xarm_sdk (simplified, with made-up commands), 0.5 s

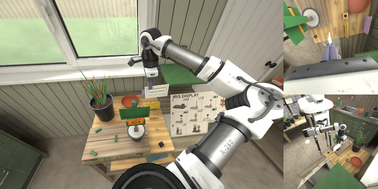R 670 35 363, 2 -5 -100, 96 28 1, 1. Base. Head 9 42. Camera 252 13 682, 73 12 -67, 16 -99 0
arm.set_servo_cartesian([669.6, 35.4, 363.4, 179.6, 3.1, 106.0])
arm.set_gripper_position(7)
base.move(0.0, 0.0, 0.0)
head.move(9.1, 42.0)

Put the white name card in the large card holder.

arm.set_servo_cartesian([569.9, 25.8, 449.6, 179.9, 4.0, 106.0])
arm.set_gripper_position(3)
